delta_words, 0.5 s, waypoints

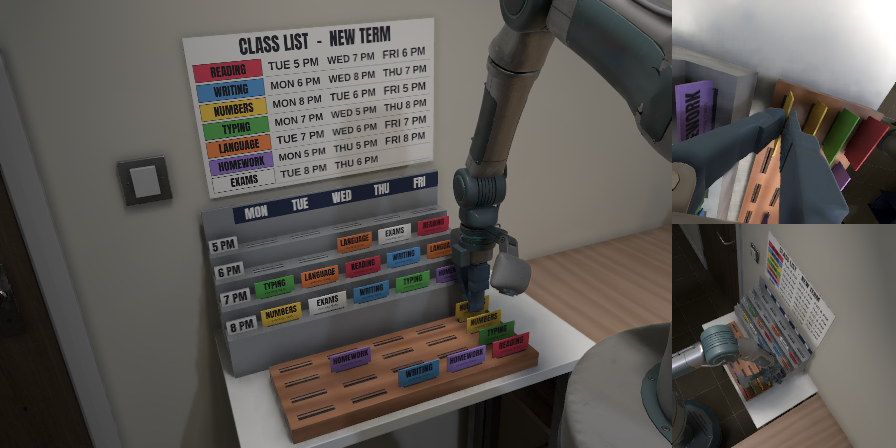R 240 558 871, 0 100 0, 35 0 -94, 1. Camera 591, -3 39 92, 100 7 0

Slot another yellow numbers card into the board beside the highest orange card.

R left 54 up 78 away 4 tipaway 0 close 1
